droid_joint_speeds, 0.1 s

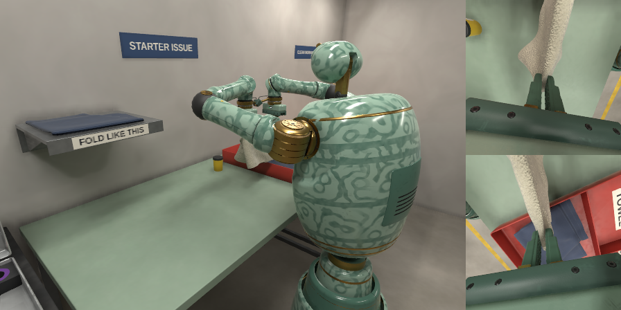R joints 113 29 -86 95 144 -121 19, 502 -114 247, 0 1 -100, 100 1 0, 9. L joints 115 21 -88 91 143 -118 22, 497 62 246, 0 0 -100, -100 -1 0, 7. Torso joints 266. Base. Camera -404 793 554, 76 -56 -32, -60 -80 -1

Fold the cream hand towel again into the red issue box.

[-0.07, -0.03, 0.08, -0.16, 0.01, -0.11, -0.35, 0.95, 0.09, -0.06, -0.12, 0.02, 0.04, 0.05, 0.29, 0.96, 0.000, 0.000, 0.000, 0.00]
